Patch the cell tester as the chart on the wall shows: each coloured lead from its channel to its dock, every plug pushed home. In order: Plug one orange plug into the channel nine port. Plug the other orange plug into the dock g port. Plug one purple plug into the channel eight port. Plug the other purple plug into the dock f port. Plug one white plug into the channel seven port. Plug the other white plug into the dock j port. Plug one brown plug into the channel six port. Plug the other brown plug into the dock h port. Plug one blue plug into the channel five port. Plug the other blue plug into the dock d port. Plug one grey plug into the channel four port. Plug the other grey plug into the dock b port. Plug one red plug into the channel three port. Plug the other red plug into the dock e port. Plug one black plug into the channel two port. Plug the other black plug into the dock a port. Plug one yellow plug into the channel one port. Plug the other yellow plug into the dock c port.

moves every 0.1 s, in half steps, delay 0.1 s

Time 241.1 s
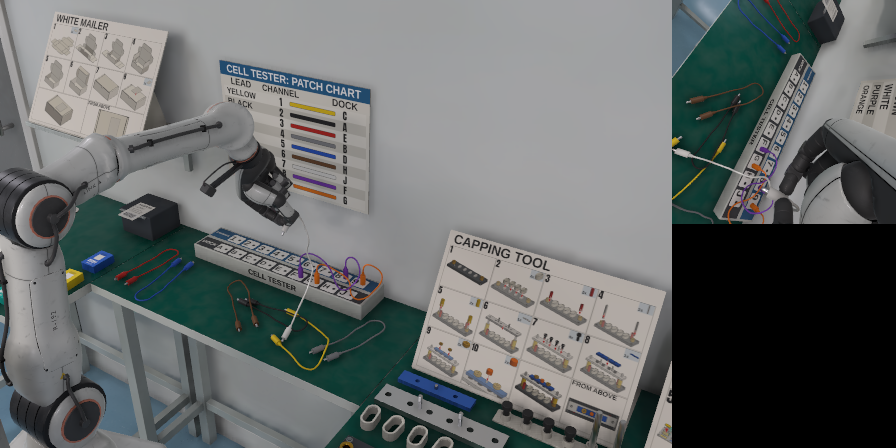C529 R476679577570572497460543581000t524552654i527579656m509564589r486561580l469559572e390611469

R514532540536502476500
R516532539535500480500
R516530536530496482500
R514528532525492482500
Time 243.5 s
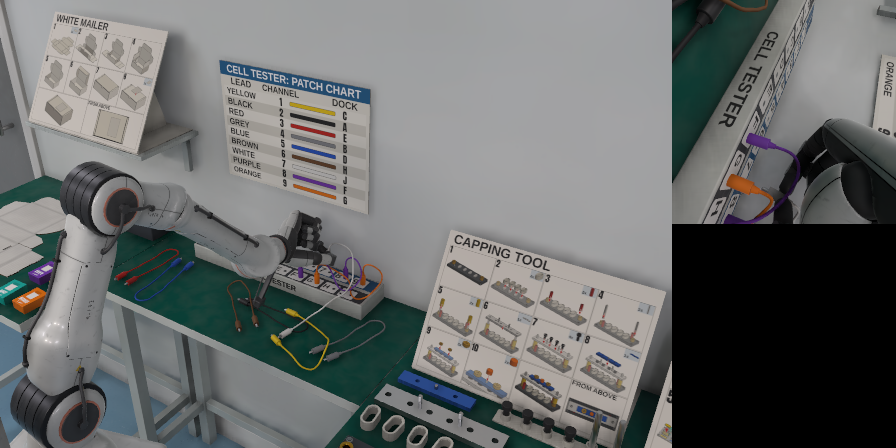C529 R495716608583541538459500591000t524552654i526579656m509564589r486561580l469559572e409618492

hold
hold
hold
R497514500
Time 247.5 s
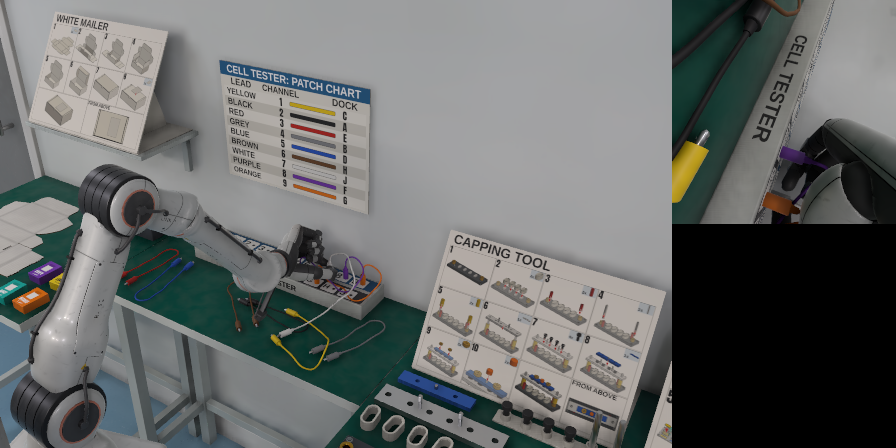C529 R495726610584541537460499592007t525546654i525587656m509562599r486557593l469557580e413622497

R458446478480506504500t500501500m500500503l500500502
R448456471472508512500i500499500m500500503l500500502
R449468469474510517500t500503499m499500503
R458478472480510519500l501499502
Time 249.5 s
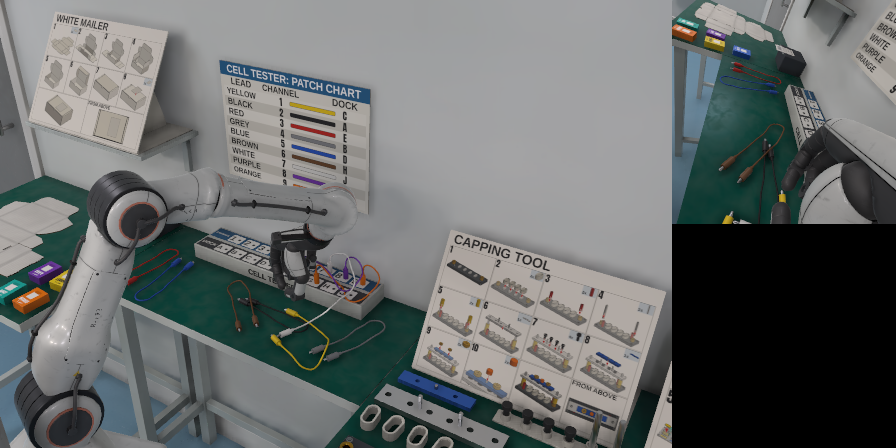C529 R473718565486599490453502588006t525547654i525587657m509562605r486557594l470556584e422622488

R518530498
hold
hold
hold
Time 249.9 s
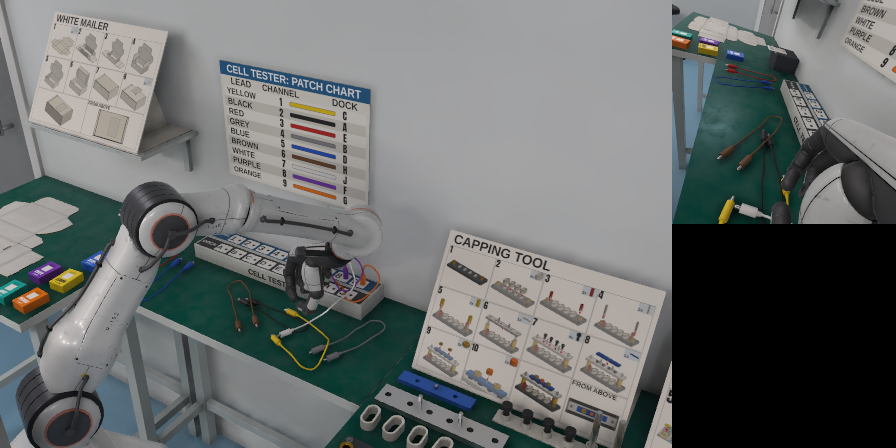C529 R478725565478597489455500589006t525547654i525587657m509562605r486557594l470556584e430627491

R486520492500494500500t500498500i500501500
R474540487500486500500
R475548488499486499500
R484546491499488499500
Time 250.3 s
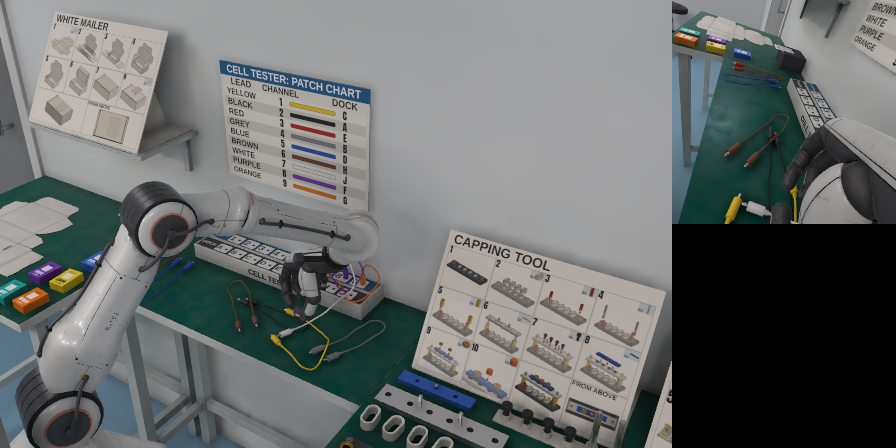C529 R475729563479597488451500587008t525546654i525588657m509562605r486557594l470556584e430628491

R488542492500488500500
R491538495500490500500
R494534497500494500500
R496528499
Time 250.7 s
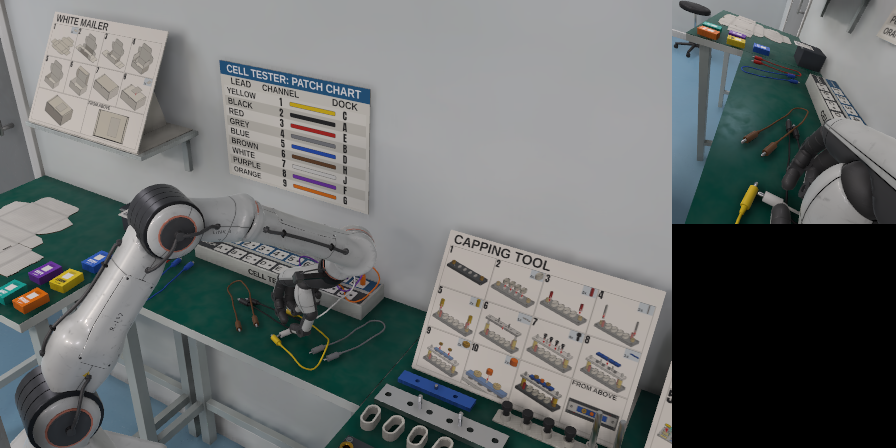C529 R472739562480597486443500582009t525545654i525588657m509562605r486557594l470556584e432630494

R499514499
hold
hold
Rt499505500i500495500
hold
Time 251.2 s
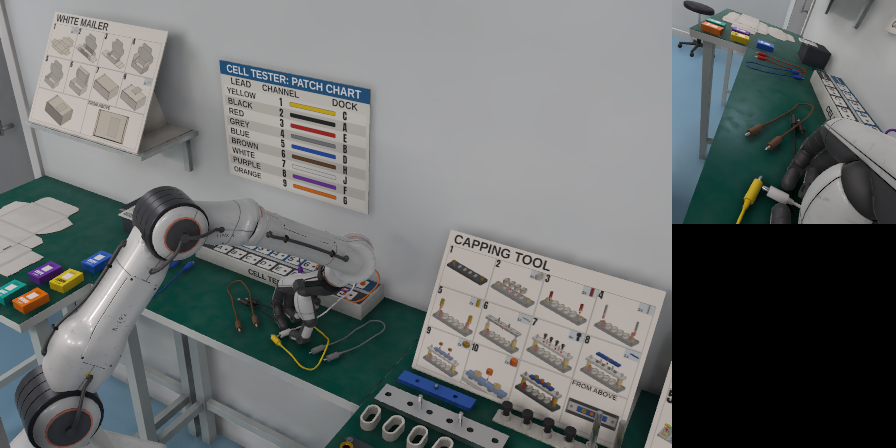C529 R472742562480597486443500582008t525545654i525588656m509562605r486557594l470556584e433631495

Ri500495500
Rt500502501i500495501
Rt500502501
Rt500503500i500495500
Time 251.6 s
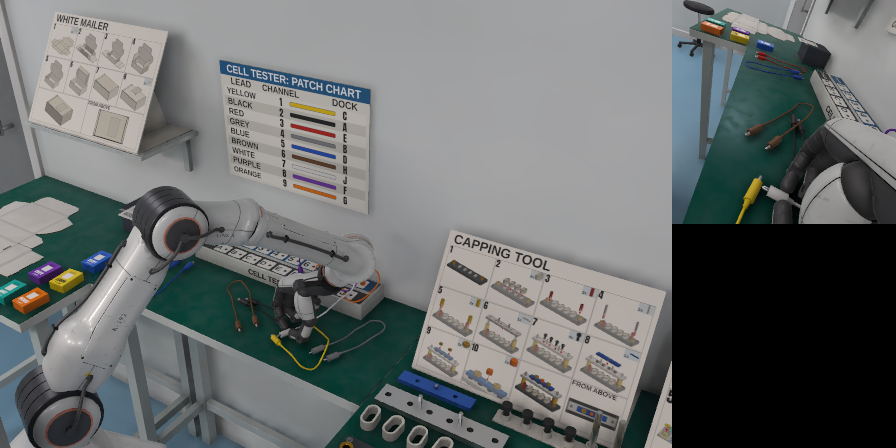C529 R472742562480597486443500582000t524550654i526582657m509562605r486557594l470556584e433631494

Rt500501499i500498498
Rt501505497i501494496m500500496r500501497l501500498
Rt501508496i502491495r500500496l501501496
R499498499t501509496i502490495m500500495r500500496
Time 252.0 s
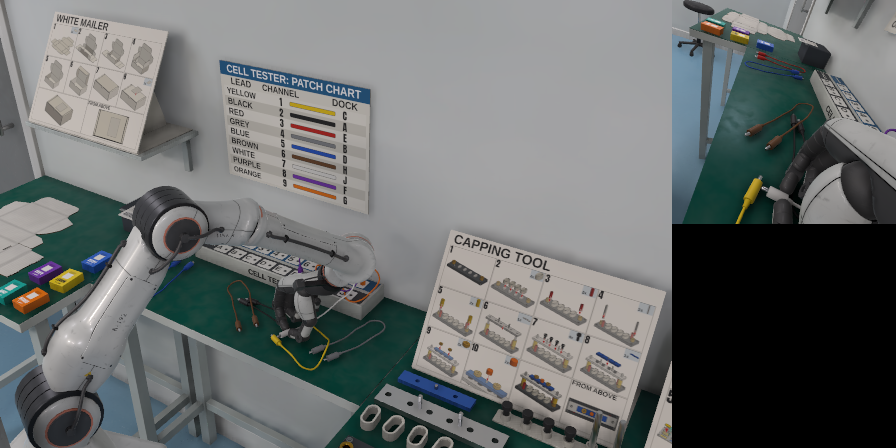C529 R472743562480597486443500582000t524551654i526580656m509562604r486557593l470556584e433631494

R499494499t501510496i502490496m500500495r500500496l501501496
R499488499t501507498i501494498m500500496r500500496l501501497
R499476499t501504499i500497499m500500496r500501496l500501497
R499466499m500500496r500501496l500500497
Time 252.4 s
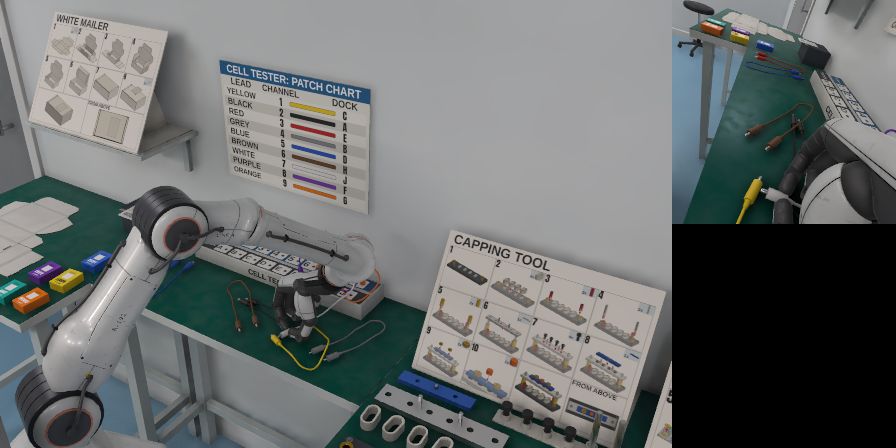C529 R472742562480597486443500582000t524552654i527579656m509562597r486557587l470557578e433631494

R499462499m500500496r500501496l500501497
R499466499m500500496r499501496l500501497
R499478499
Rm500501497r499502498l500501498
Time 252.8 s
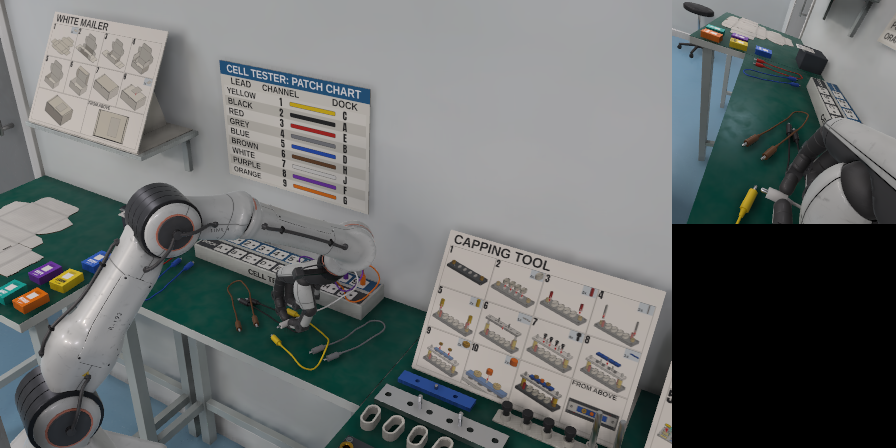C529 R472734562481597486443500582000t524551654i526579657m509562592r486558582l470559574e431629493

hold
hold
R498476496500500489500t501505498i501496498m500501499r500502499
R498454496496500475500t501506497i501495497
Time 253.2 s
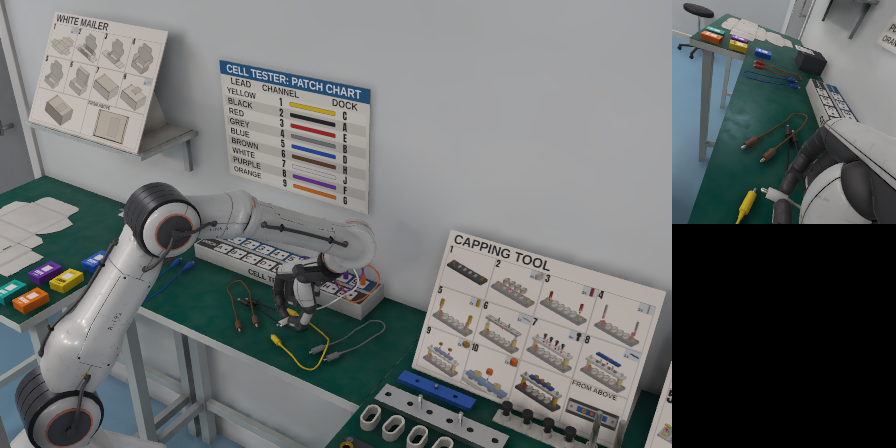C529 R472734562480597486443500582000t524551654i526579657m509563589r486560580l469560573e431629493

R497442497493500458500i501494497
R496448499488500445500t501508496i501493496
R500456503491500440500t502509496i502492496
R507464507496502436500t502511495i502491495
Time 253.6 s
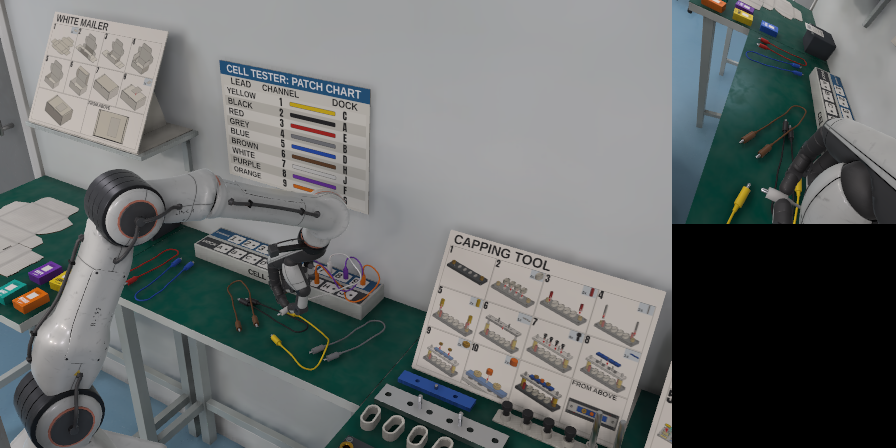C529 R474724561508598481446521582000t524552654i526579656m509564589r486561580l469560572e416619487

R516476509502504436500t502512495i502489495
R523482513507502436500t502513494i502488494
R526488516513500441500
R528490517521500448500t502514493i502487493
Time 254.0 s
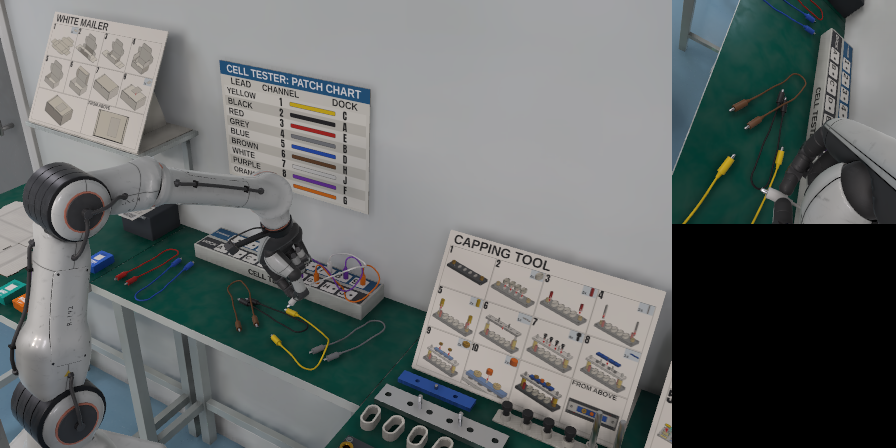C529 R480718563551583480464542583000t524552654i526578656m509564589r486561580l469560572e399613478

R529492516525498455500
R529492513528494461500
R526494510526490469500
R523496508520486475500
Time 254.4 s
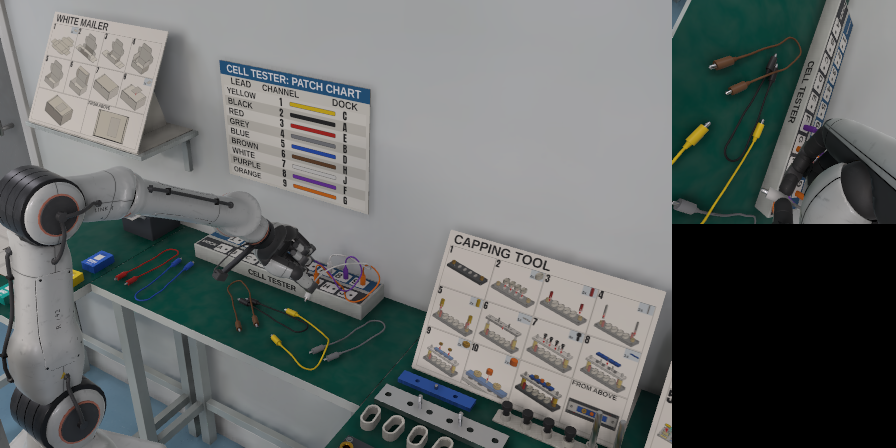C529 R488715568576564493477537590000t524552654i526578656m509564589r486561580l469560572e393611472

R519498506516484480500
R521498506516486480500
R527496509519488482500
R533496511524486486500
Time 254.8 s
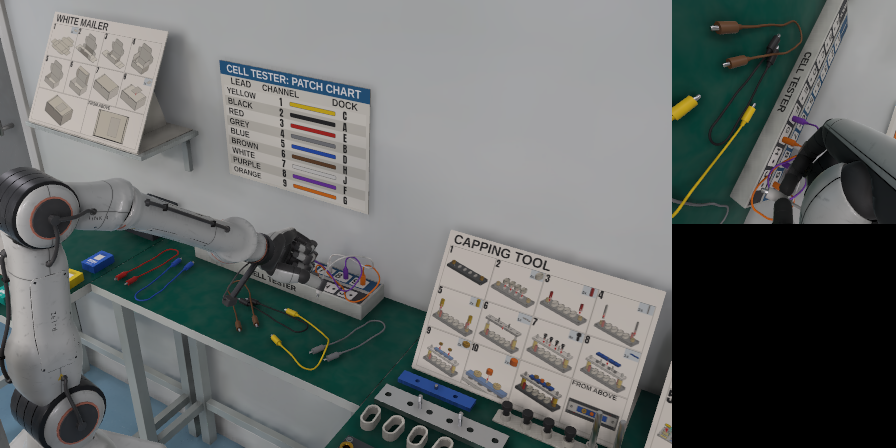C529 R493713571586551509473528592000t524552654i526578656m509564589r486561580l469560572e392611470

R540498518531484490500
R548500525535482494500
R554508533531482499500
R555520537523482502500
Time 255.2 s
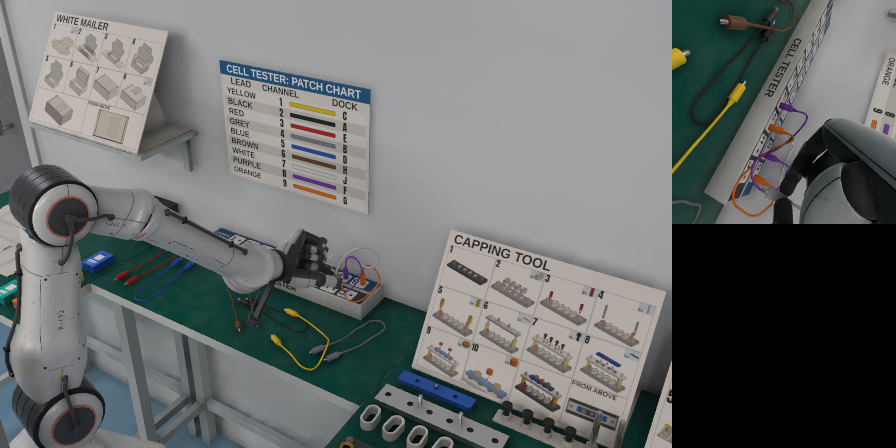C529 R501712576586541529464510593000t524552654i526578656m509564589r486561580l469560572e399612475

R545536531510488504500
R526542519502496504500
R510526510
hold
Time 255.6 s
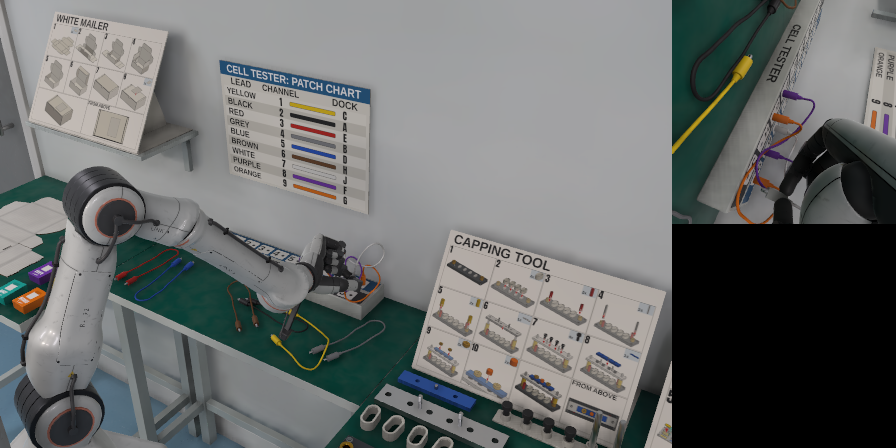C529 R510719584582541540456500590000t524552654i526578656m509564589r486561580l469560572e413617483

Rt502512494i502489495
Rt502508496i501493497r500501499
R499502499t502506497i501495498
R499510501
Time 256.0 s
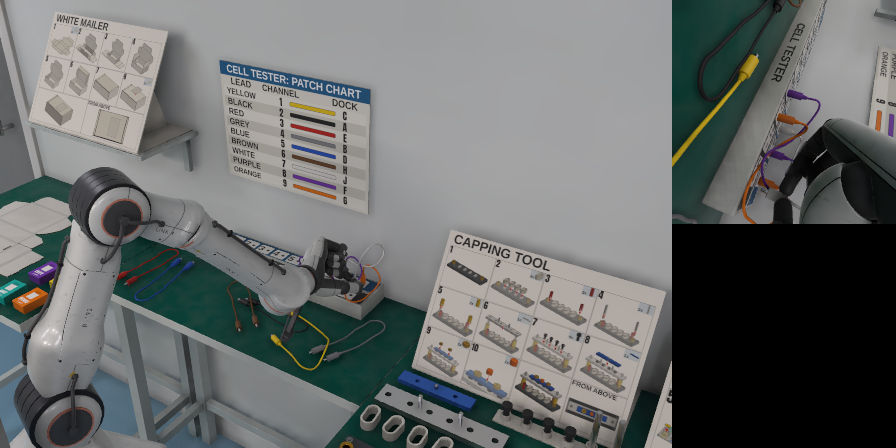C529 R510720584582540540456500590000t524552654i526578657m509564589r486561580l469560572e414618484

R497518506
R497514506r499500500
R499506504
R496502504
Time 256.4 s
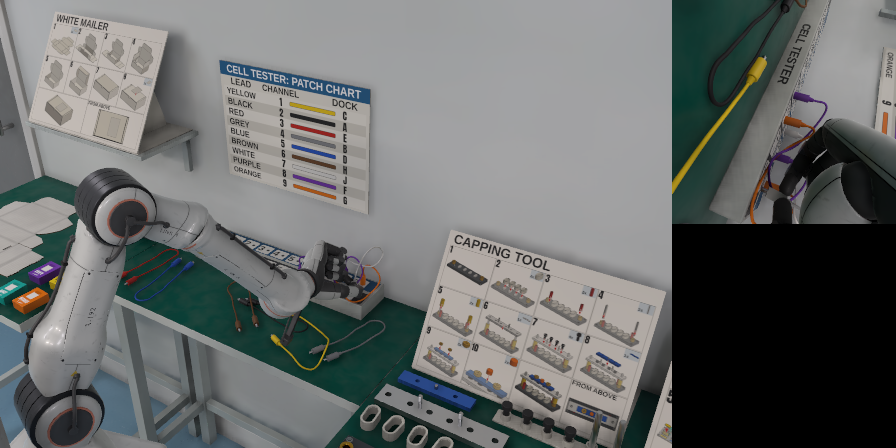C529 R510723585582540540456500590000t525552654i526579657m509564589r486562579l469560572e416619485

R497500506
R499498504
R499498501
R499502499
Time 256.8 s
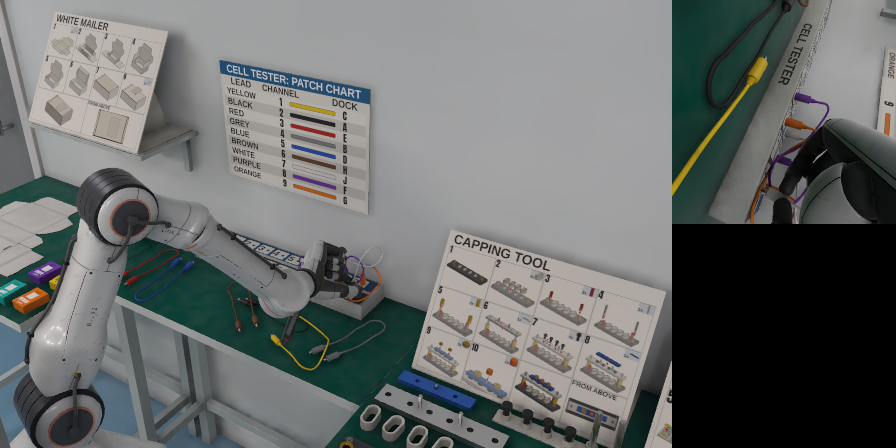C529 R510723586582540540456500590000t525552654i526579657m509564589r485562579l469560572e416619486

R499506499
R499508499
R497508497t501507497i501494497
Rt501509496i501492496
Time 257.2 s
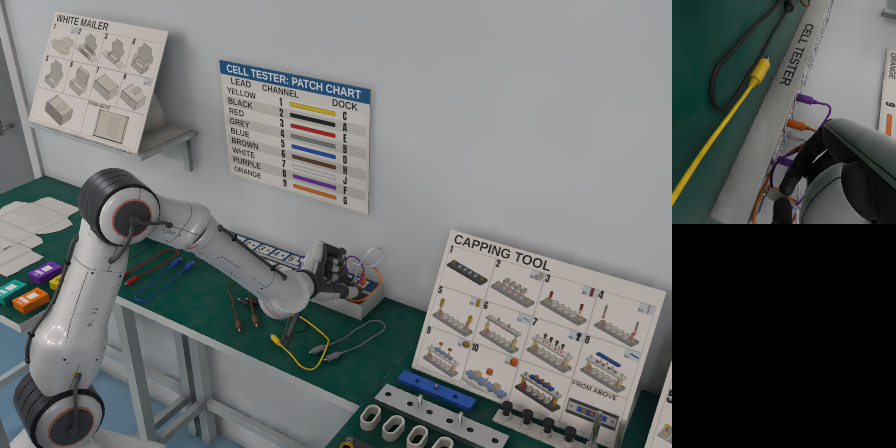C529 R510724587582540540456500590000t525552654i526579657m509564589r485562579l469560572e417619487

Rt502510496i502491495
Rt502511495i502489494
Rt502513494i502488493
R497504497t503515493i503486492
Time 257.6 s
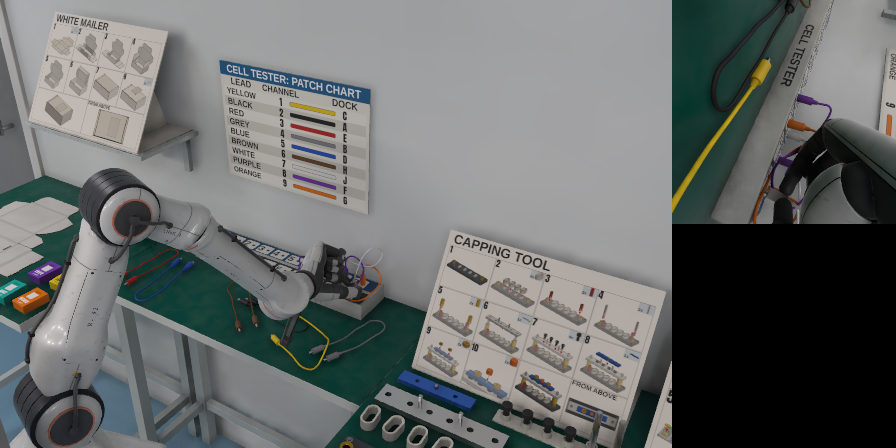C529 R510724587582540540456500590000t524552654i526579657m509564589r485562579l469560572e417620487

R494504495501500501500t503516492i503485491
R491506492503502503500i503484491
R493508493
R496508496
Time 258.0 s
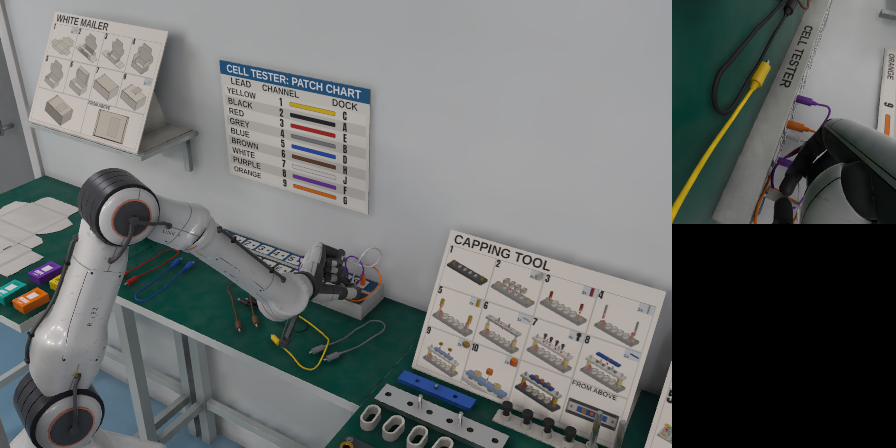C529 R509724586582540540456499590000t524553654i526579657m509564589r485562579l469560572e416619486

R496512496
R496518496
R496522496
R497522494
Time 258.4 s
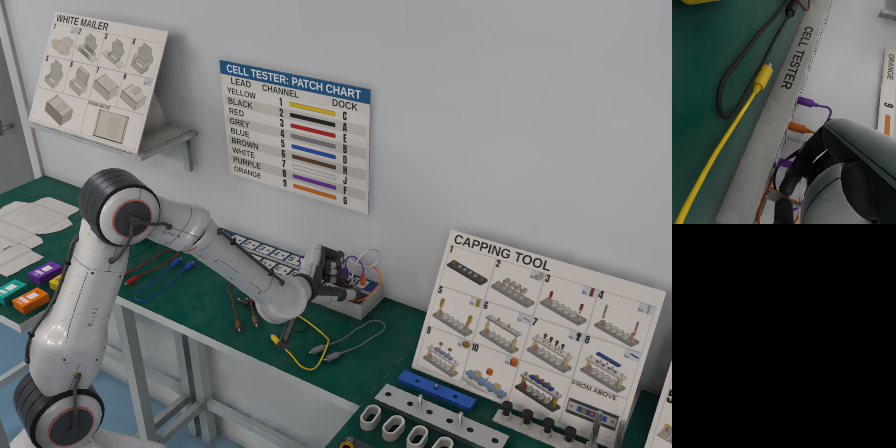C529 R509725586582540540457498590000t523553654i526579657m509564589r485562579l469560572e417620487

R497520494
R498522496
hold
hold
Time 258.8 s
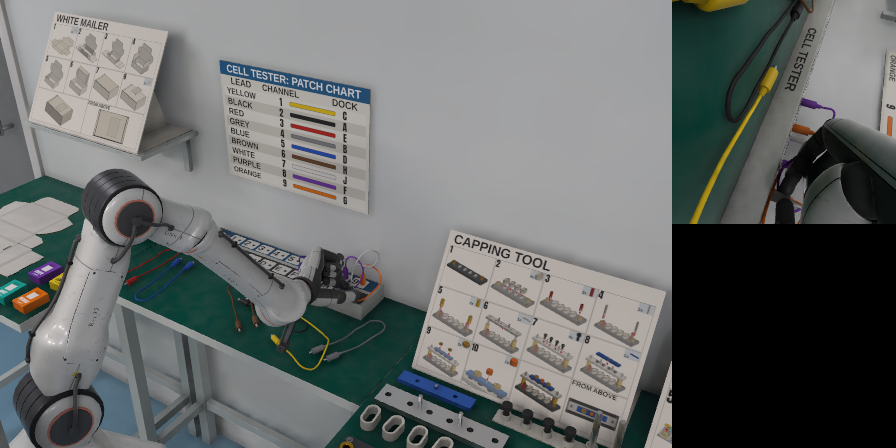C529 R508727585582540541457498590000t522553654i526579657m509564589r485562579l469560572e418620487

R498512496t505516493
R500508497t504511495i502489493m500499504r500499502l501499502
R500504497t503502498i500499497m500499508r500498504l501498505
R501498499t503495500i499506499m500497511r500497512l502496508
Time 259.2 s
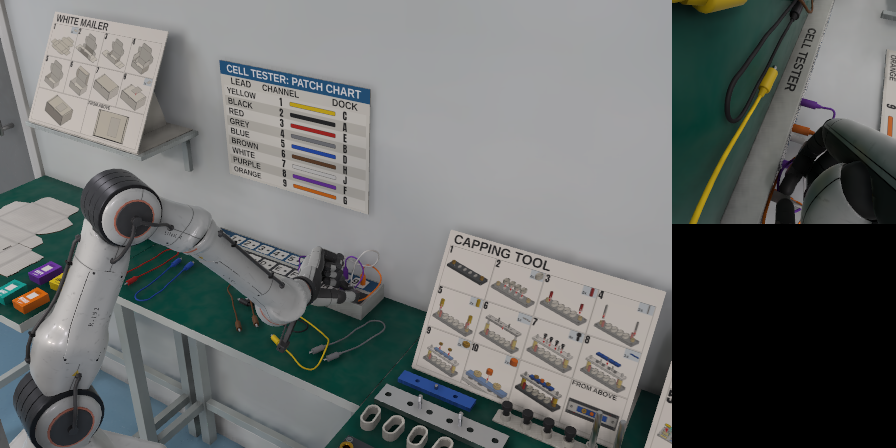C529 R508727585582540540457498590000t522553654i526579657m509563591r485561581l469559574e417620487

R500488500t502494501i499507500m500499511r500497510l501497509
R501478501499498499500t501494502i499506501
R501472501497498497500t500498501i499502501m500500503r500500503
R501472501i500499500m500501502r500500502l500500502
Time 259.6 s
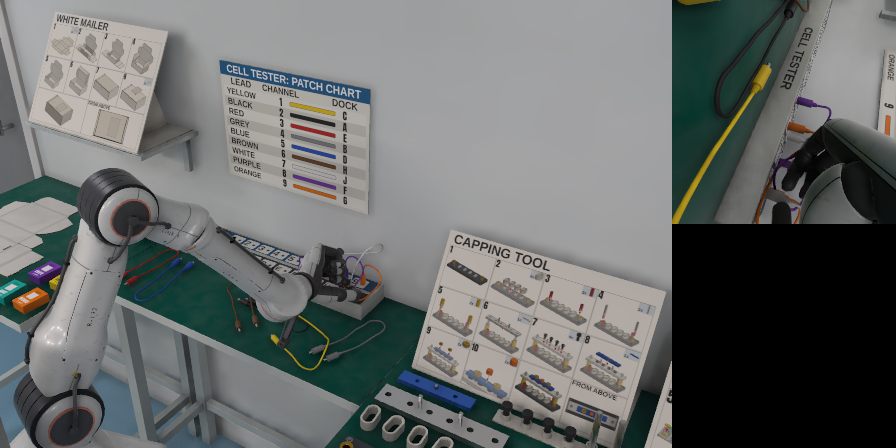C529 R509724586582541540456499590006t524547655i525587657m509561603r486557592l470555583e416619486

R500482500497500500500
hold
hold
hold
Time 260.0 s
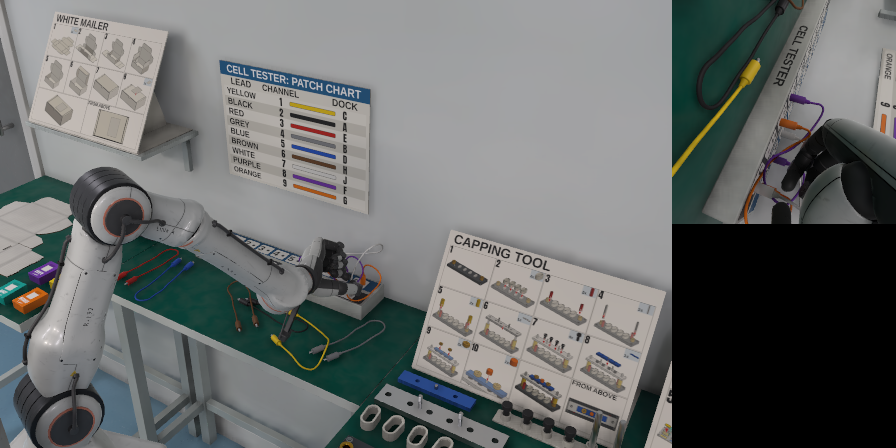C529 R509721586582541540456501590005t524547655i525586657m509562605r486557594l469555585e414618485

hold
hold
R497498500
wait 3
Rt500505500i501495500
R499500499
R499502499t500504500i500495500
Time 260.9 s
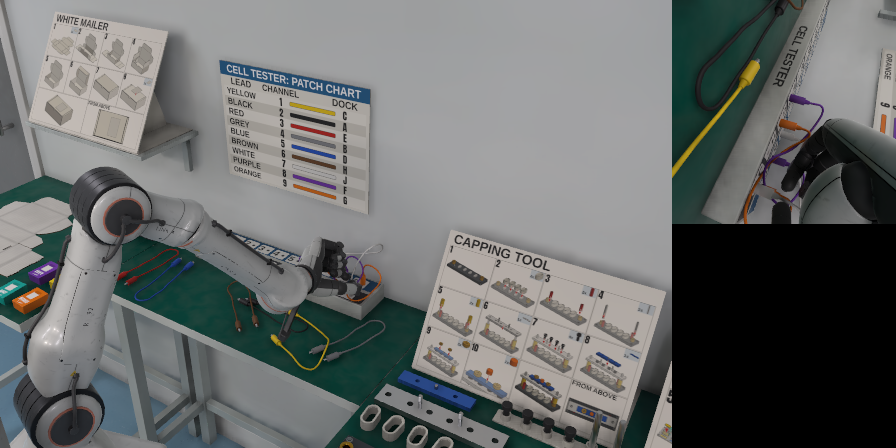C529 R509721586582541540456501590004t524549655i525585657m509562605r486557594l469555585e414618485

Rt500503500i500495500
Rt500503500i500495500
Rt500504500i501494500
Rt500504499i501494499
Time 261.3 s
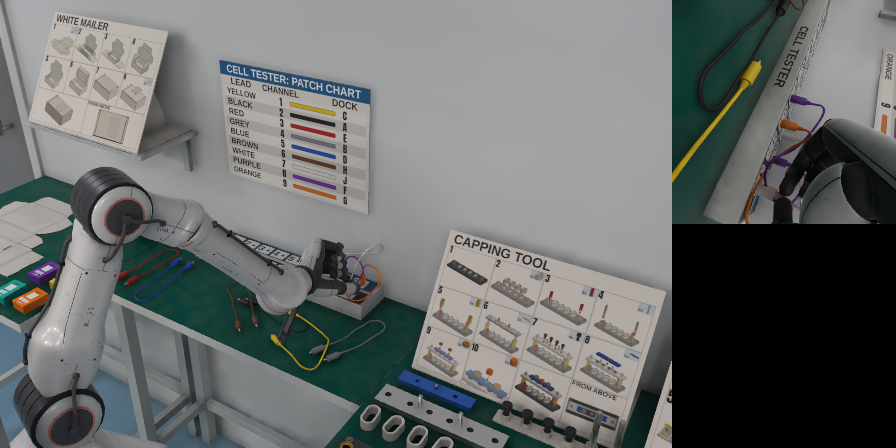C529 R509722586582541540456501590000t524554655i526578657m509562605r486557594l469555585e414618485

Rt500505500i501494499
Rt500502498i500497498
R499500499t501505497i501495497m500500498r500500497l501501497
R499504499i501494497m500500496r500500496
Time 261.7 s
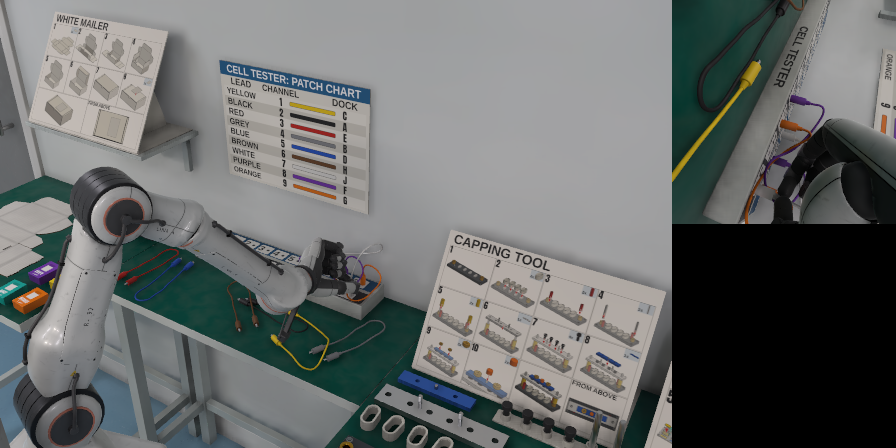C529 R509722586582541540456501590000t524555655i526575658m509562605r486557594l469555585e414618485

R499506499m500500496r500500496l501501496
R497510497m500500496r500501497
R497514497
R500516497
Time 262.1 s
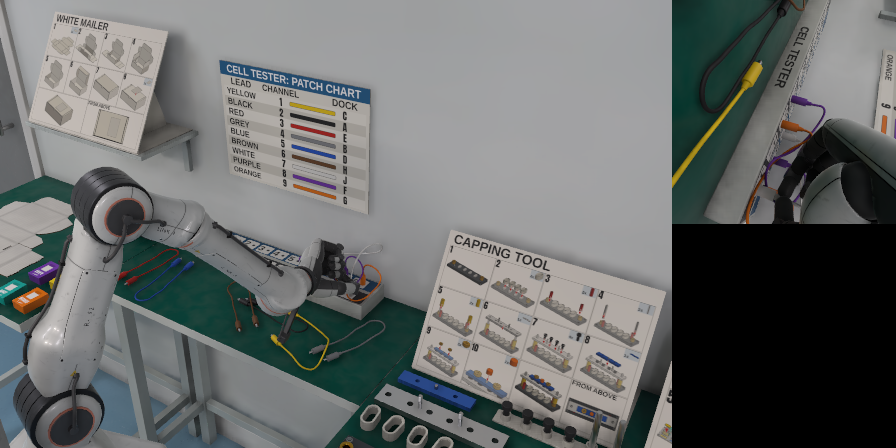C529 R508722586582541540456500590000t523555655i526575657m510562600r486558589l470556580e415618485

R500516497500500500500t502505498
R498518496m499500500
hold
Rm500500501
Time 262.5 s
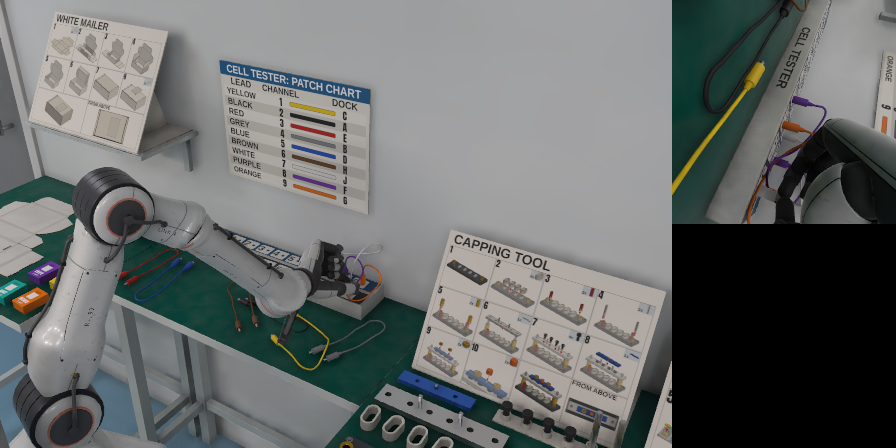C529 R508722586582540540456500590000t522555655i526574657m509562600r486558588l470556580e415619485

R500518497
hold
R498518496
R497518494
R494520495
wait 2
R498520493
R501520490
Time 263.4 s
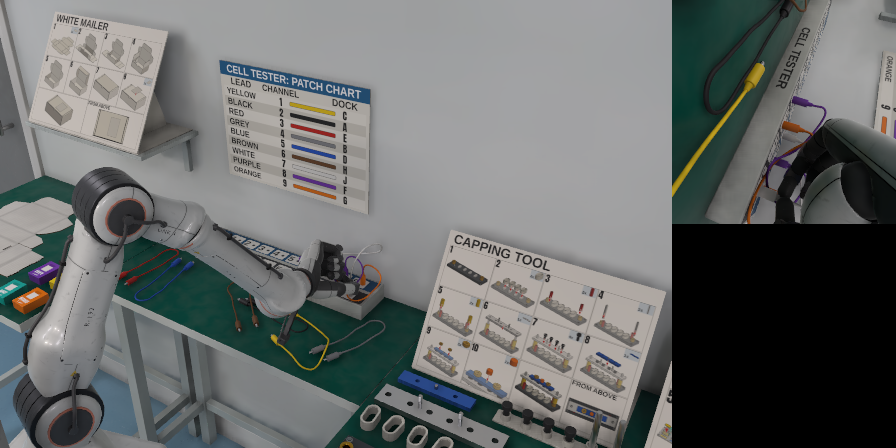C529 R508722586582540540456500590000t522555655i526575658m509562600r486558588l470556580e415618485

hold
R501520493
hold
hold
R497522500
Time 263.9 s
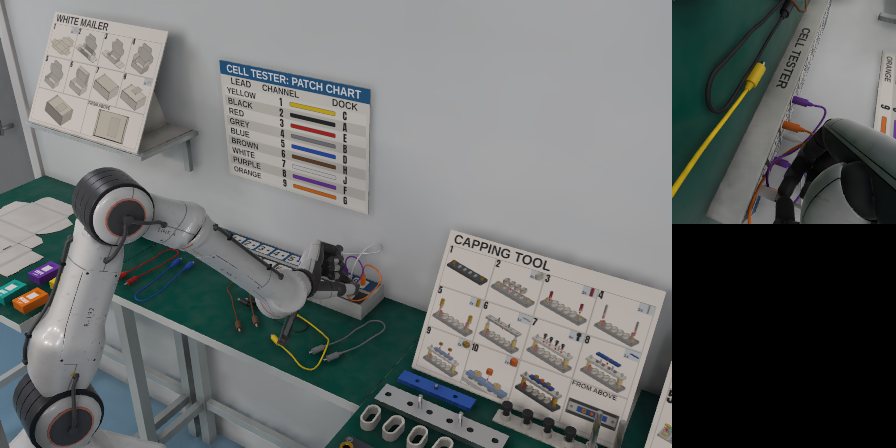C529 R508722586582540541456500590000t523556655i526576658m509562600r486558588l470556580e415619485

R496522504
R494522503
R496522502
Rt502506498i501494497m500500499
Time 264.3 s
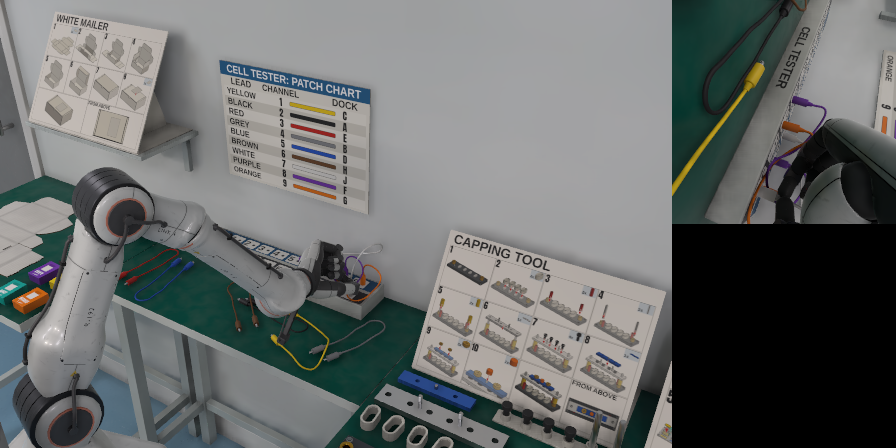C529 R508722586583540540456500590000t522555655i526574657m509562600r486558588l470556580e415619486

Rt503507497r500500499l500500499
Rt503508497i502493496m500500498r500500498
R501522499
R506522497t503509496i502492495m500500498r500501498l501501499
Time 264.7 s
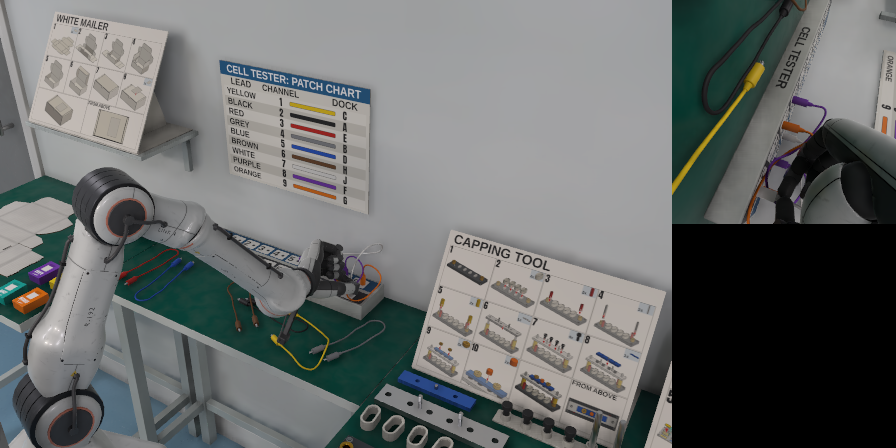C529 R508722586582540540456500590000t523555655i527574657m510562598r486558587l469556579e415619486

R504524496
Rt503510496i501490495m500500498l500501498
hold
Rt503511496i502489495r500500498
hold
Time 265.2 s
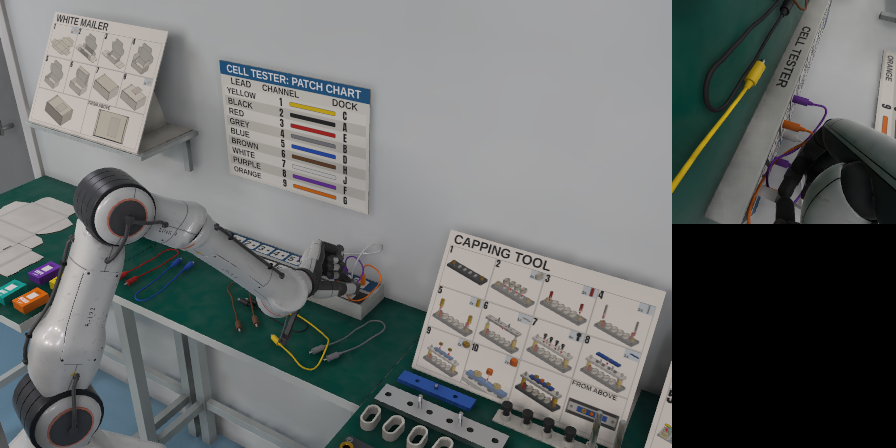C529 R509722586582540541456500590000t522555654i526575657m510562596r486559585l469558577e415619486

R498524496t503512495i502488494m500501498r500501498l501500499
R497524494
Rt504513494i503487493l501500499
hold
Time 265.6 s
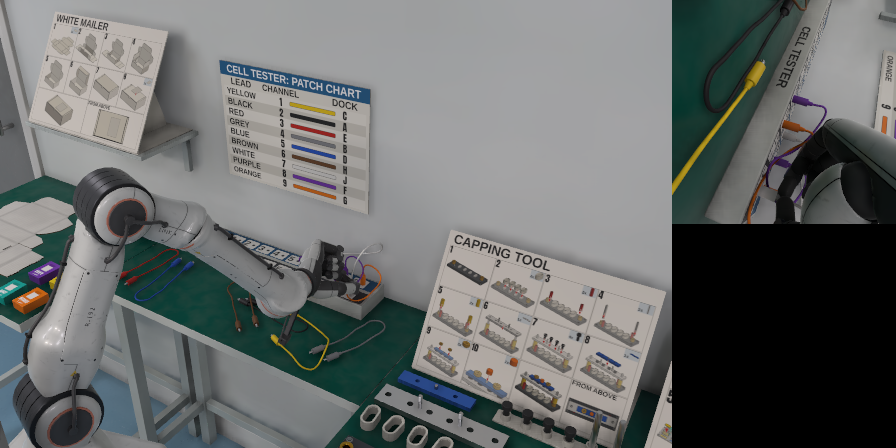C529 R509722586582539541456500590000t522556655i526575657m510563594r486559584l470558576e415619486

Rt504514493i502486492m500500498r499501498l500501498
hold
Ri498486491
R497526494t501509495i497490493m499499502r500499502l501499502
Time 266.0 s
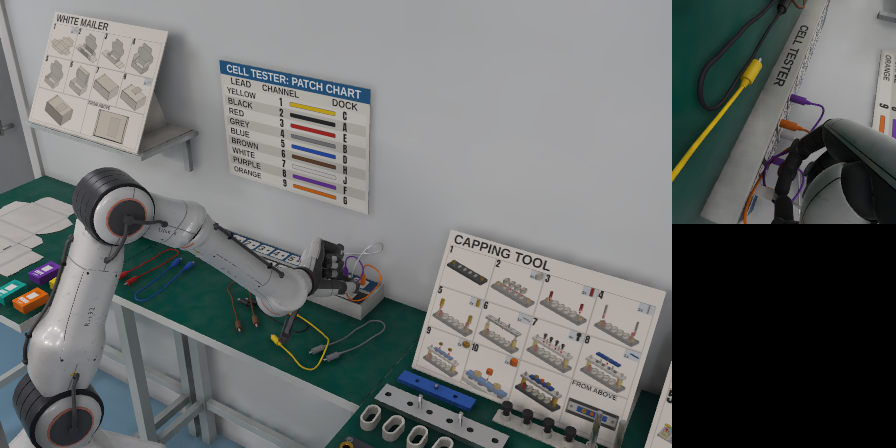C529 R509722587582539541456499590000t524556655i531575658m510563592r485560582l469559574e415619486

R498516496t502498498i497502497m499499508r501497505l500499502
R500506500t503491501i498511500m500499511r500498510l500499506
R500500500t503490502i498513501m500501507l500499504
R496498499t501492501i498511502m500500503r500500506l500499503
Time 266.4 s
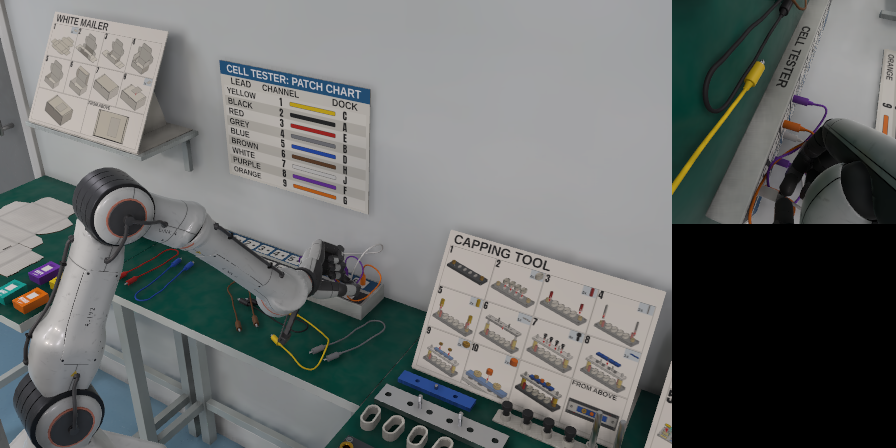C529 R509723586582541540456500590000t524551654i526581656m509562601r486557590l469557579e415619485

R490496496500498500500t501498500i500503500m500500503l500500502
R471496484505496507500l501500502
R454492473509492514500t500501500i500499500l501500502
R446488470515486522500l501500502
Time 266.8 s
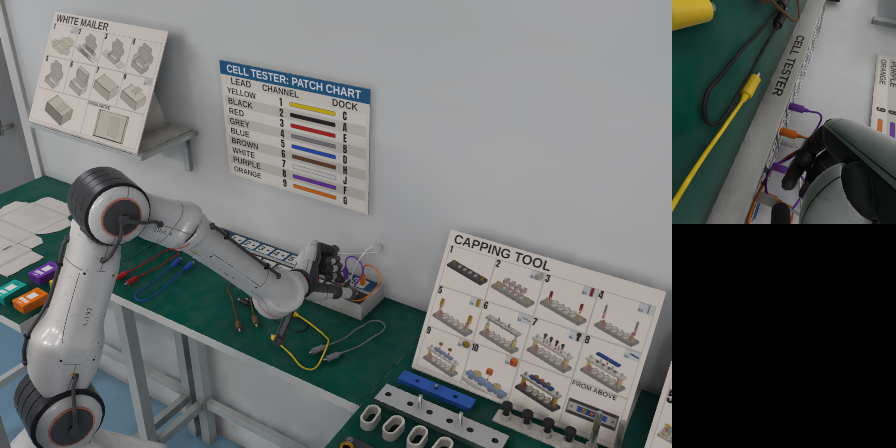C529 R504722584580543543454497589007t525547655i525587657m509562605r486557594l469557582e413618484

R446486470520480529500l500499502
R452488472520476535500
R458488478517474538500
R461490483510470539500
